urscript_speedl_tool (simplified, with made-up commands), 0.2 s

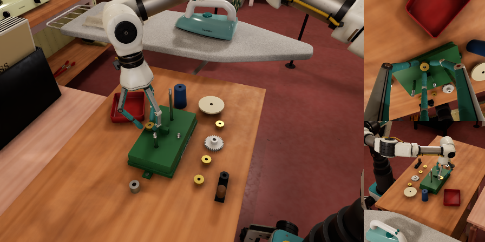R -102 530 529, 10 99 -4, 96 -9 27, 35, tips 0 -24 199, 20 12 199, -20 12 200. Camera 598, -1 70 71, 100 1 0

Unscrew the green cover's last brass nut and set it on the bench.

speedl(in_tool([0.000, 0.003, 0.012, 0.00, 0.00, 0.00]), a=5)
rq_move(204)
set_thumb([0.000, 0.000, 0.000])
set_index([0.000, 0.000, 0.000])
set_middle([0.000, 0.000, 0.000])
